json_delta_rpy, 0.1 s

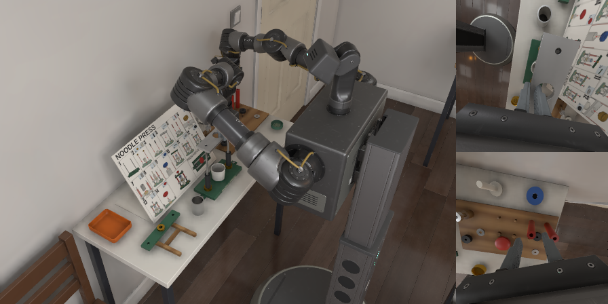R 678 -433 141, 0 0 -100, 39 -92 0, 40. L 465 -24 239, 0 0 -100, 100 0 0, 9. Base. Camera -260 1092 1322, 40 -64 -66, -85 -53 -1

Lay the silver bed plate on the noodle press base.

{"left": {"position": {"x": -0.1, "y": 0.3, "z": -10.6}, "grip": 0.00}}
